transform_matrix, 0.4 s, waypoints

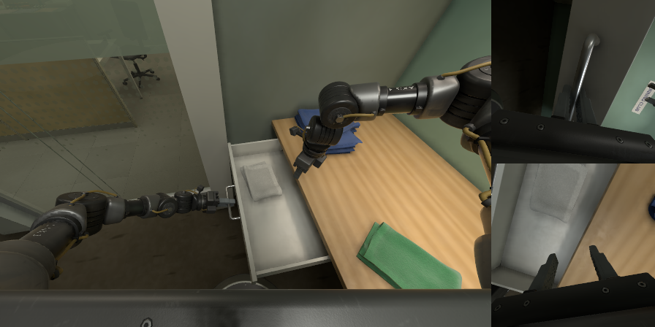R 510 -204 976, 12 1 -99, 75 -66 8, 55. L 487 63 759, 17 -91 -37, 7 -36 93, 12. Base. Head 0 52. Camera 125 0 1496, 62 0 -78, 0 -100 0
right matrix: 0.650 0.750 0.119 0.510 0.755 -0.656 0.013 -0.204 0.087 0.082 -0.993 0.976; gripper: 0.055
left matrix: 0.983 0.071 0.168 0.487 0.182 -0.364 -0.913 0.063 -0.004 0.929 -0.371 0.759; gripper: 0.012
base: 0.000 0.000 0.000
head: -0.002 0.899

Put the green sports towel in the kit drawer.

right matrix: 0.934 0.351 0.064 0.456 0.353 -0.936 -0.013 -0.319 0.056 0.035 -0.998 0.980
left matrix: 0.983 0.069 0.170 0.488 0.183 -0.366 -0.913 0.062 0.000 0.928 -0.372 0.759; gripper: 0.000
